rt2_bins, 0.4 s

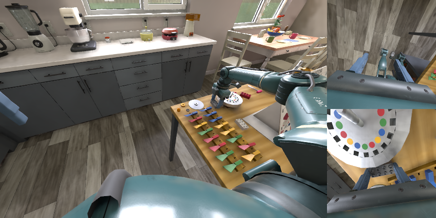R 508 -536 824, -1 0 -100, -99 16 1, 62. L 356 247 1121, 1 2 -100, 10 -100 -2, 73. Base. Head -20 44. Camera 107 -28 1298, 68 -25 -69, -34 -94 0

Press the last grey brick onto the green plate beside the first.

0 114 157 178 128 128 136 133 128 128 128 128 128 128 85 128 128 128 128 128
